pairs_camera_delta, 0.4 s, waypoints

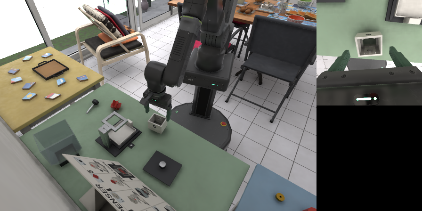R -3 38 841, 1 71 70, -88 -33 35, 96. Camera 724, -1 -71 -70

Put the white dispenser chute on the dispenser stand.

position x=-1 y=+37 z=+35 rotation rx=-0.1 ry=+0.1 rz=+0.0
